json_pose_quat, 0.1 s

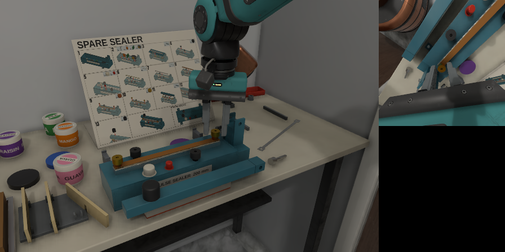R 562 107 90, 0 1 -100, 40 92 0, 26. Camera 33 313 379, 86 -24 -45, -27 -96 0
{"arm": {"position": [0.562, 0.107, 0.090], "rotation": [0.001, -0.204, -0.979, -0.003], "gripper": 0.026}}

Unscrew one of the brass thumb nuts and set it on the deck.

{"arm": {"position": [0.562, 0.107, 0.089], "rotation": [-0.001, -0.492, -0.870, 0.001]}}
